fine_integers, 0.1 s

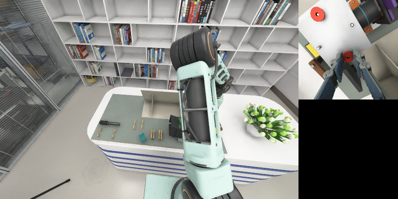R 482 -159 185, 1 0 -100, 31 95 0, 24. Base. Camera 0 143 787, 69 7 -72, 11 -99 0
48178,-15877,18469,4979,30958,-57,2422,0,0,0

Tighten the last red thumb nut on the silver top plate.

48172,-15799,18469,5115,30936,-58,3842,0,19,0
